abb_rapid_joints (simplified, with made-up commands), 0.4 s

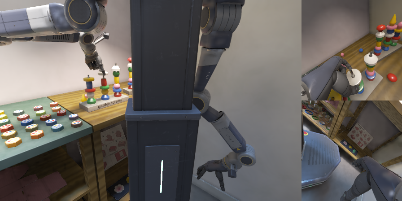R joints -6 6 124 45 3 -77 -168, 104 -289 546, 0 0 -100, 65 76 0, 96, tips 15 -12 123, 21 106 124, 4 106 125, -13 107 122, -28 104 102. L joints 86 81 -98 126 48 -58 82, 438 263 1032, 16 -34 -93, -91 -42 0, 32, tips 15 -14 124, 15 -79 125, 6 -45 63, -10 -43 56, -22 -42 51. Torso joints 642. Base. Camera -475 50 1172, 94 -7 -32, -7 -100 1
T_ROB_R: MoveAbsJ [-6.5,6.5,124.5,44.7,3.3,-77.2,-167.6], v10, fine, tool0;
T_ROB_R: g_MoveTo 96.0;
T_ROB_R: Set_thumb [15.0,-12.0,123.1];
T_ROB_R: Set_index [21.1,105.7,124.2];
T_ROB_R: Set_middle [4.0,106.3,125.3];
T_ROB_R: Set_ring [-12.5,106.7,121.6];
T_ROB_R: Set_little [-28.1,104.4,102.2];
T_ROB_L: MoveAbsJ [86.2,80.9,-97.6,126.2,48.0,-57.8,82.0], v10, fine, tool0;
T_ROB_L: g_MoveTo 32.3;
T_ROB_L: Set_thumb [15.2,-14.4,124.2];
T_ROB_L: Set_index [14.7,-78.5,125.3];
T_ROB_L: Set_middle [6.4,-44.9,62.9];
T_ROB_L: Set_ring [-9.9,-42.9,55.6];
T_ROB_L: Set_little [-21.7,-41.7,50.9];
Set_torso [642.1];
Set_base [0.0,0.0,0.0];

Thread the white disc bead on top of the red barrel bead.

T_ROB_L: MoveAbsJ [86.7,77.9,-101.5,125.3,43.1,-56.3,82.5], v60, fine, tool0;
T_ROB_L: g_MoveTo 16.9;
T_ROB_L: Set_thumb [16.4,-32.8,121.3];
T_ROB_L: Set_index [17.1,-61.2,122.4];
T_ROB_L: Set_middle [6.4,-45.1,63.4];
T_ROB_L: Set_ring [-10.2,-42.4,55.7];
T_ROB_L: Set_little [-21.4,-41.7,50.9];
Set_base [0.0,-0.1,0.0];
